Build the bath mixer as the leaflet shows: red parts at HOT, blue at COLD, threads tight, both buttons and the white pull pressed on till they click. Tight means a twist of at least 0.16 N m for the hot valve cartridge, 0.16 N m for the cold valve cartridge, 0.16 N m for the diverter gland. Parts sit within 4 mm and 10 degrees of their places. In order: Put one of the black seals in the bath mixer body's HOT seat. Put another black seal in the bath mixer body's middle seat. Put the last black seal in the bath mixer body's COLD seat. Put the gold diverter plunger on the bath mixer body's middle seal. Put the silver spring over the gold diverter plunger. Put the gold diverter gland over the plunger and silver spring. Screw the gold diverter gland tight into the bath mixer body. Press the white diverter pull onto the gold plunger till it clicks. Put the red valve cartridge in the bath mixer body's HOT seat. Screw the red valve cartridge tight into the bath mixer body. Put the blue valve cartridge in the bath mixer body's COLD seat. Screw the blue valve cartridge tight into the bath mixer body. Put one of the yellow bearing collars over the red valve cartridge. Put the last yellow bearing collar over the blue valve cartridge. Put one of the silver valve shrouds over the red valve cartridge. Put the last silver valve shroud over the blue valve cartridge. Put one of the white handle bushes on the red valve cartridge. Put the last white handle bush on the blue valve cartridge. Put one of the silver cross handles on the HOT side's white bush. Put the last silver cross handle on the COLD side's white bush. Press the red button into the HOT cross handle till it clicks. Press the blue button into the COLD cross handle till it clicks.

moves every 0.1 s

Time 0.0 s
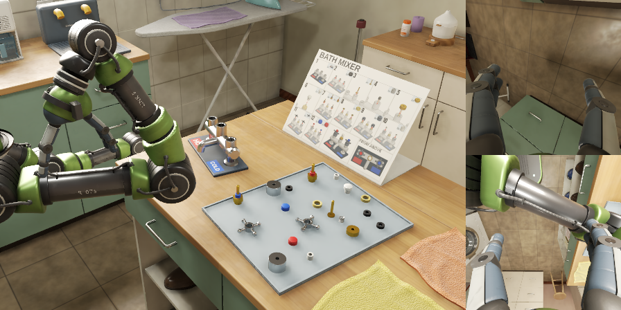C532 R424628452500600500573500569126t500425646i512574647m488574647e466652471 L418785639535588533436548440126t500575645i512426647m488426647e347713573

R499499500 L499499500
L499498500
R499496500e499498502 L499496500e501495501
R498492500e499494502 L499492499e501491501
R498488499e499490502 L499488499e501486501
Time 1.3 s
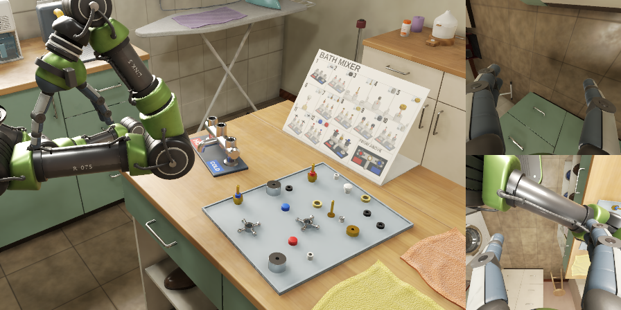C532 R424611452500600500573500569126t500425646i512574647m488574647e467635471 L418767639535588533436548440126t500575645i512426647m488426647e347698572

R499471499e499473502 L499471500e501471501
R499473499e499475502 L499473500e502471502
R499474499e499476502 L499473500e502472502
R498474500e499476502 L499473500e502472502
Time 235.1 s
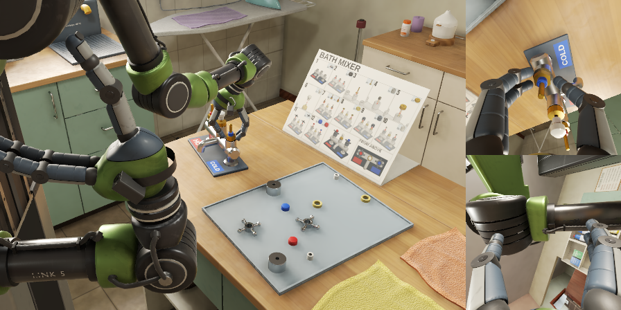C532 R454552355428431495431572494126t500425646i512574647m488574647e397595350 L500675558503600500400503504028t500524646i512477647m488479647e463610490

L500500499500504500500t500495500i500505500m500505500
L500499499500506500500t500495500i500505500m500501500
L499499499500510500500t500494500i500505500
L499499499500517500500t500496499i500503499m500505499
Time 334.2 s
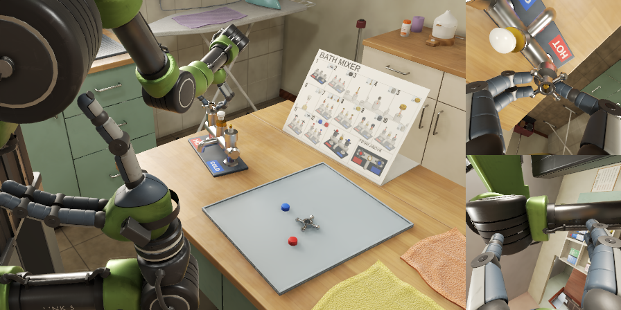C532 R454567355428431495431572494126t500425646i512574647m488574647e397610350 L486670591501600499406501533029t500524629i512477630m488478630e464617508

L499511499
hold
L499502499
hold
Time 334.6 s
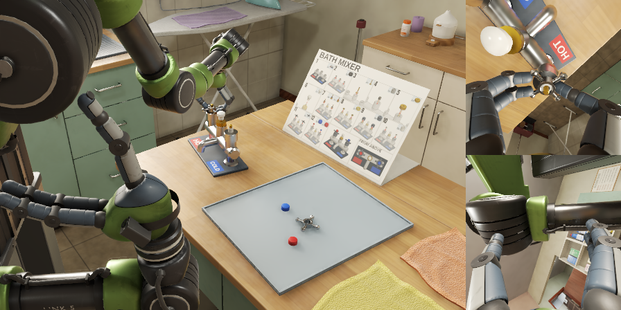C532 R454567355428431495431572494126t500425646i512574647m488574647e397610350 L486673591501600499406501533029t500524629i512477630m488478630e464617508

hold
Lt500496499m500502500
Lt500499500i500502500m500501500
Lt500501500i500499500m500499500
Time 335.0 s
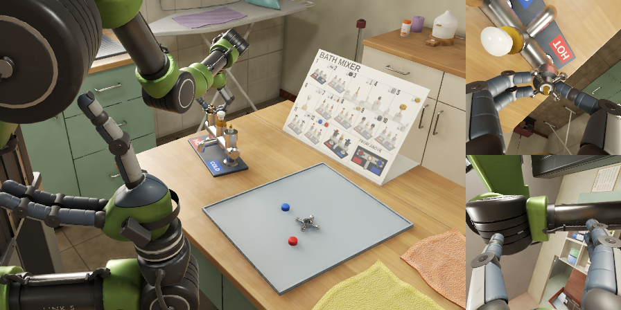C532 R454567355428431495431572494126t500425646i512574647m488574647e397610350 L486673591501600499406501533030t500524629i512476631m488478630e464617508

Lt500502500i500498500m500498500
Lt500503500i500497500m500496500
Lt500504500i500496500m500495500
Lt500505500i500495500m500493501
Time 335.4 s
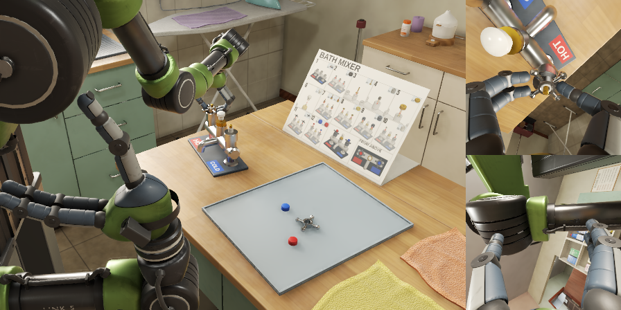C532 R454567355428431495431572494126t500425646i512574647m488574647e397610350 L486673591501600499406501533038t500528630i512473631m488474630e464617508

Li500497500
L500499499m500497501
Lm500499500
L500498499
L499490499
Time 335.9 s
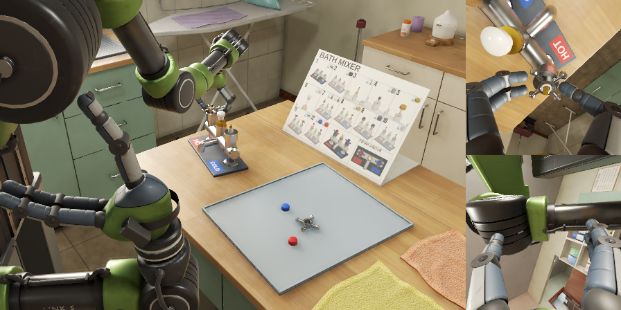C532 R454567355428431495431572494126t500425646i512574647m488574647e397610350 L486673591501600499406501533044t500531630i512470631m488470631e464617508

L500480497
L504467490
L510461481500501500500
L517469470500506500500
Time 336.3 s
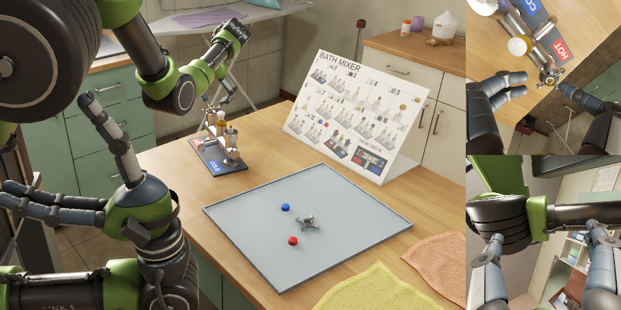C532 R454567355428431495431572494126t500425646i512574647m488574647e397610350 L488662588501600499406501534044t500531630i512470631m488470631e465618507

L522483460500512500500
L527498451500516500500
L531505445500516500500
L533509442500516500500
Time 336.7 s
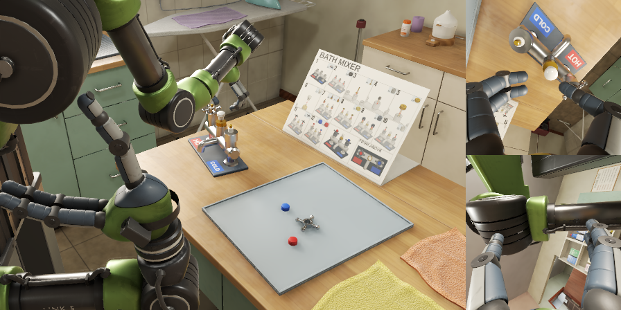C532 R454567355428431495431572494126t500425646i512574647m488574647e397610350 L498661571501600500413501550044t500531630i512470631m488470631e464623496

L534510441500516500500
L533510441500516500500
L533509441500516500500
L533509440499515500500
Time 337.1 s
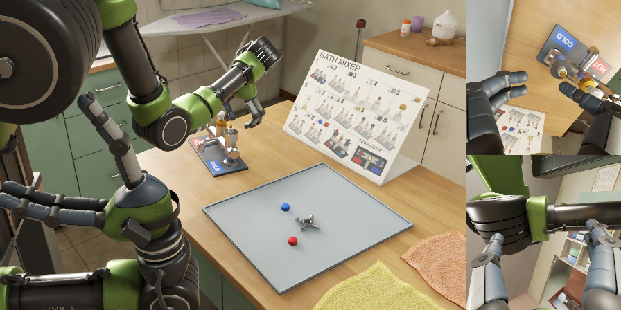C532 R454567355428431495431572494126t500425646i512574647m488574647e397610350 L510664552500600500424500565044t500531630i512470631m488470631e462627483

L533509440499516500500
L534510441499516499500
L533510441500516499500
L533510441500515499500
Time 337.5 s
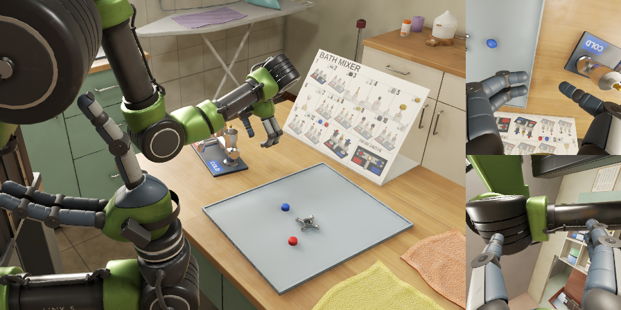C532 R454567355428431495431572494126t500425646i512574647m488574647e397610350 L522668531500600500438500578044t500531630i512470631m488470631e460628475

L533509441500515500500
L534509441499516500500
L534509441499516500500
L533510441499516500500
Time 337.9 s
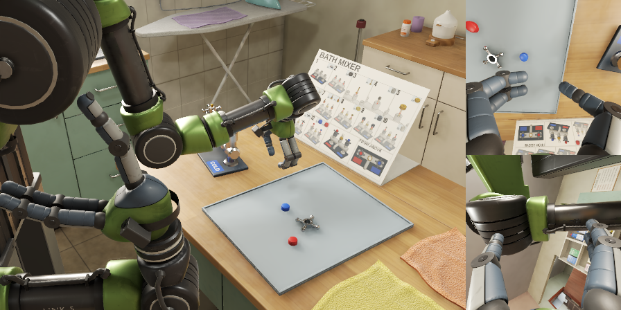C532 R454567355428431495431572494126t500425646i512574647m488574647e397610350 L534671511499600500453500588044t500531630i512470631m488470631e461629471

L533510442500516499500
L533510442500515499500
L533510443499515499500
L529514449499514500500
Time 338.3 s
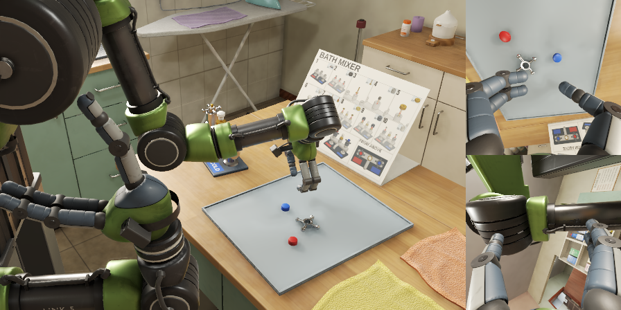C532 R454567355428431495431572494126t500425646i512574647m488574647e397610350 L545675492500600501470499595044t500531630i512470631m488470631e464628467

L523521458499512500500
L515526474
L507526487
L502519496
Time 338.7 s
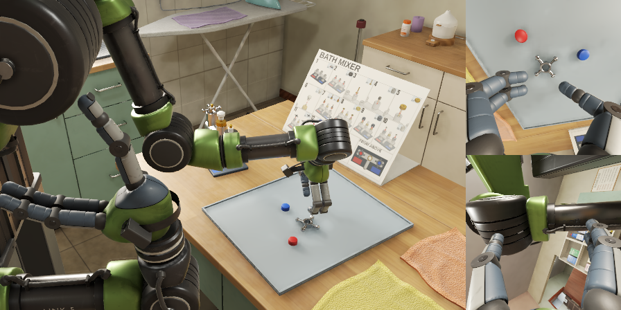C532 R455567355428431495431572494126t500425646i512574647m488574647e397610350 L551684483499600500478500598044t500531630i512470631m488470631e468627465

L499510499
hold
hold
hold
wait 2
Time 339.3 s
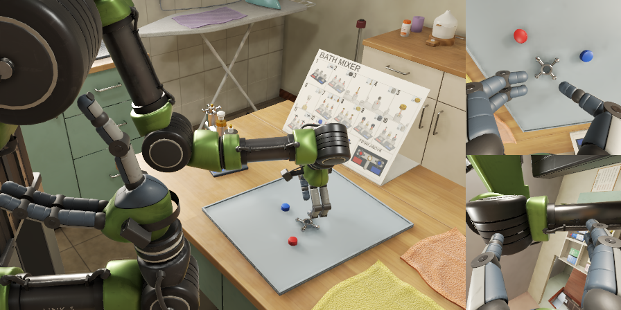C532 R455567355428431495431572494126t500425646i512574647m488574647e397610350 L550685483500600500478500598044t500531630i512470631m488470631e468627465

L499500501
hold
L499501501
L499500501
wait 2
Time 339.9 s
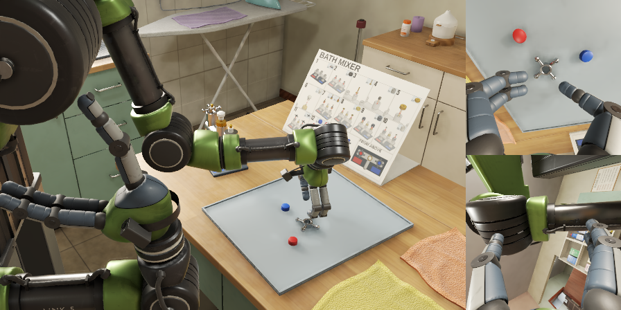C532 R455567355428431495431572494126t500425646i512574647m488574647e397610350 L550686483500600500478500598044t500531630i512470631m488470631e468627465

hold
L499508500500499500500
L499518499500498500500
L499531499500497500500
L499537499
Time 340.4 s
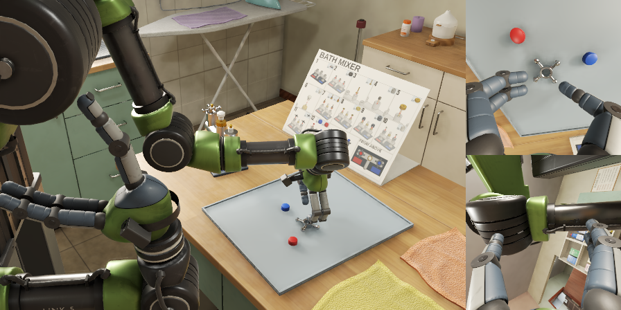C532 R454567355428431495431572494126t500425646i512574647m488574647e397610350 L550691483499600500476500597044t500531630i512470631m488470631e469627465

L499534500
L499525500
L499514500
hold
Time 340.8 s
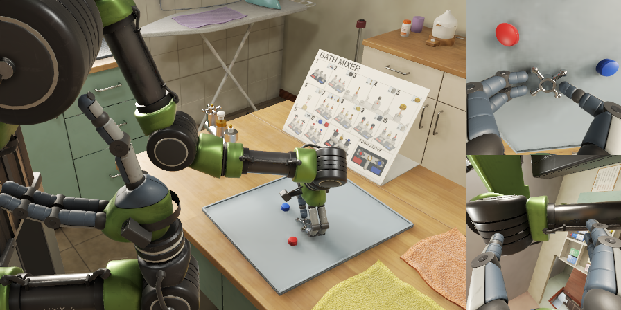C532 R455567355428431495431572494126t500425646i512574647m488574647e397610350 L550701483499600500475500597044t500531630i512470631m488470631e471626465

hold
hold
Lt500496500i500505500m500504500
Lt500495500m500505500
Lt500495500i500505500m500505500
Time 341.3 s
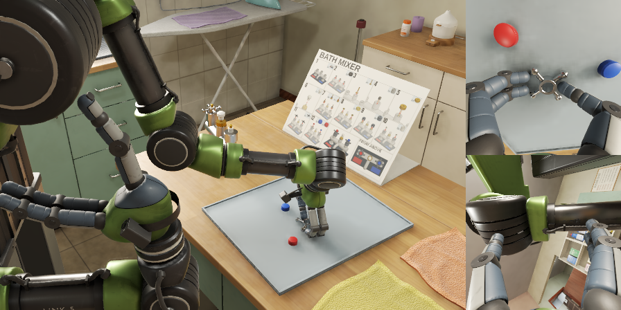C532 R455567355428431495431572494126t500425646i512574647m488574647e397610350 L550701483500600500475500597038t500528630i512474631m488473631e471626465

Lt500495500i500505500m500505500
Lt500495500i500505500m500505500
L499499500t500500499i500501500m500502500
Lt500498499i500501499m500501499
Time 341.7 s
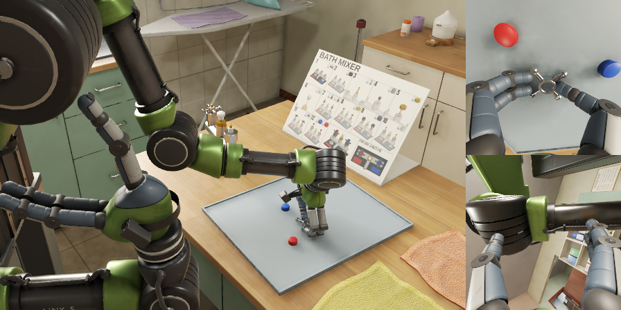C532 R455567355428431495431572494126t500425646i512574647m488574647e397610350 L550701483500600500475500597031t500525630i512477631m488476631e471626465

Lt500495497i500503498m500502498
Lt500493497i500504498m500504498
hold
Li500505498
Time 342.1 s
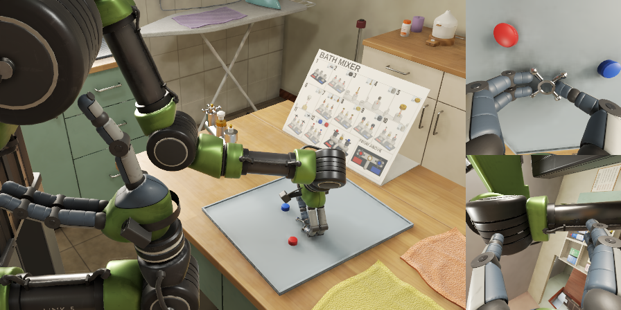C532 R455567355428431495431572494126t500425646i512574647m488574647e397610350 L550701483500600500475500597029t500523629i512477631m488477630e471626465

hold
hold
L499497500
L499493500
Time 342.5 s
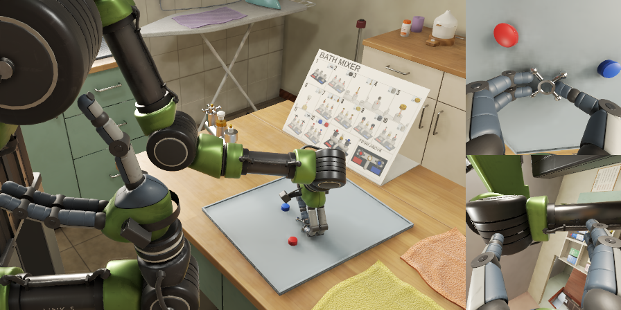C532 R455567355428431495431572494126t500425646i512574647m488574647e397610350 L550701483500600500475500597029t500523628i512478630m488477630e471626465

L499486500
L498478502
L494467508
L488459517500501500500
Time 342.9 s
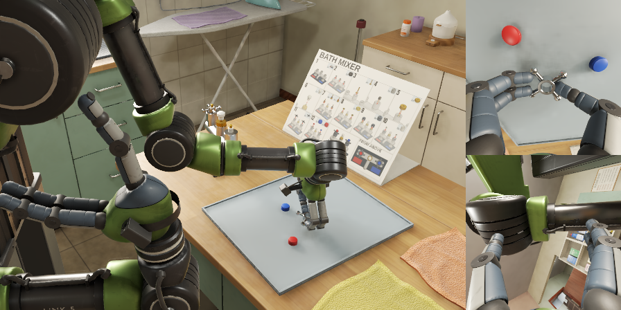C532 R455567355428431495431572494126t500425646i512574647m488574647e397610350 L550694484500600500475500597029t500523628i512478630m488477630e469627465

L480459529500506500500
L472465539500511500500
L467471547500513500500
L464473551501513500500
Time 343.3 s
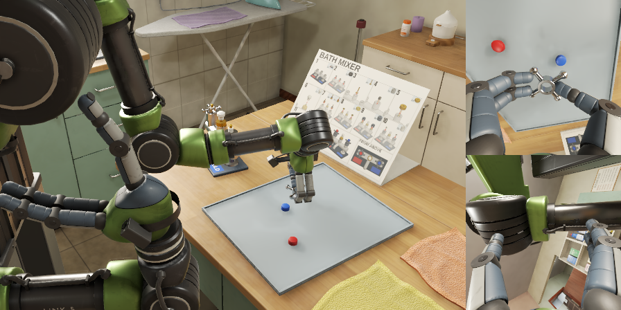C532 R455567355428431495431572494126t500425646i512574647m488574647e397610350 L542682495500600499485501599029t500523628i512478630m488477630e459629467

L464473552501513500500
L464474552501513500500
L464474552501513500500
L464474552501513500500
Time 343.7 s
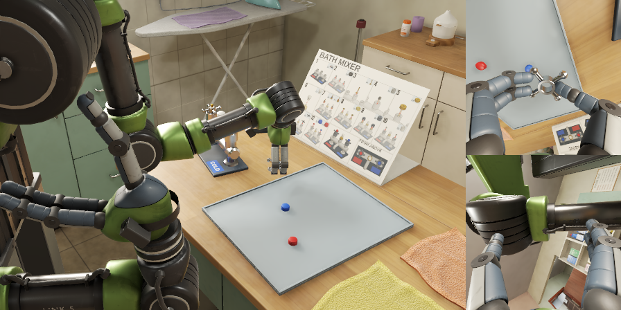C532 R454567355428431495431572494126t500425646i512574647m488574647e397610350 L530673513500600500500500600029t500523628i512478630m488477630e450630467

L464473552501513500500
L464473552501513500500
L464474552501512500500
L464474552501512500500
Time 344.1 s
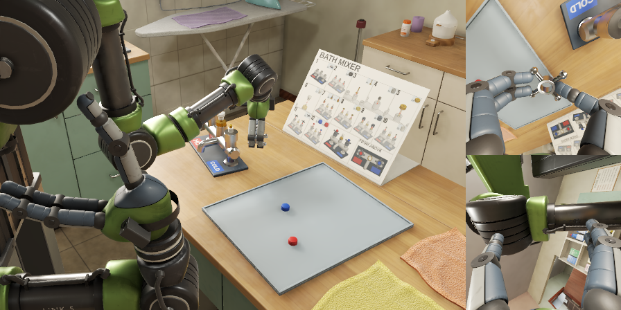C532 R454567355428431495431572494126t500425646i512574647m488574647e397610350 L517664531500600500515500599029t500523628i512478630m488477630e446631467

L464474552501512500500
L464475552501513500500
L466482549501512501500
L470491543501511501500t500496499m500505498
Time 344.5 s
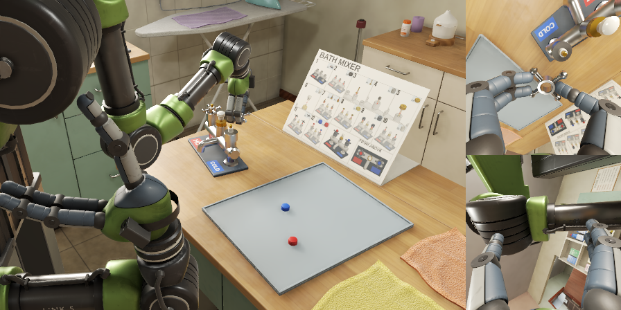C532 R454567355428431495431572494126t500425646i512574647m488574647e397610350 L505656549501600500530500595029t500523628i512478630m488477630e448630470

L479506529
L489516516500504500500
L496517505
L499510500
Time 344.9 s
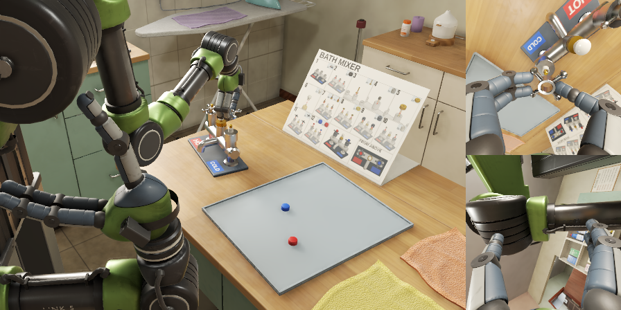C532 R454567355428431495431572494126t500425646i512574647m488574647e397610350 L500660557500600499536501593029t500524629i512478630m488477630e448630472

L500503499501500500500
hold
hold
hold
hold
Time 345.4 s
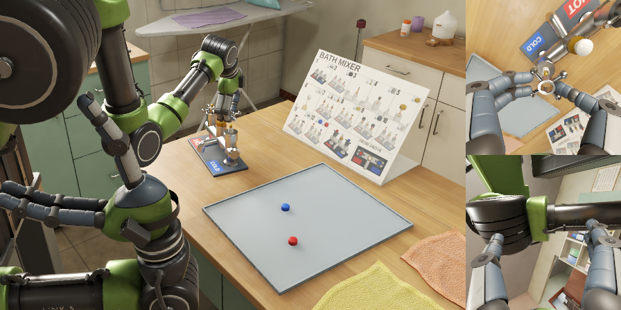C532 R454567355428431495431572494126t500425646i512574647m488574647e397610350 L500661557500600500536500593029t500524629i512478630m488477630e448630472

hold
L500499498
hold
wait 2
L500504500500498501500
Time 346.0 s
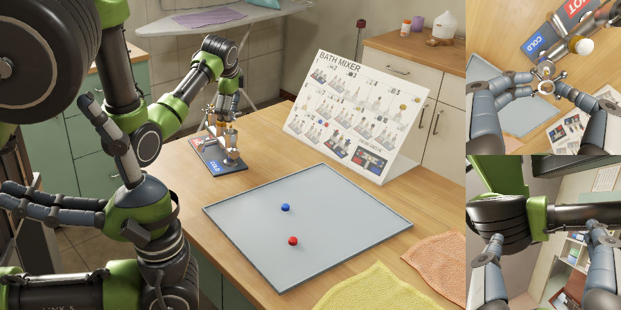C532 R454567355428431495431572494126t500425646i512574647m488574647e397610350 L500660556500600500536500593029t500524629i512478630m488477630e448630471

L500509500499495502500
L500516500499494503500
L500520499499495503500
L500522499499497502500
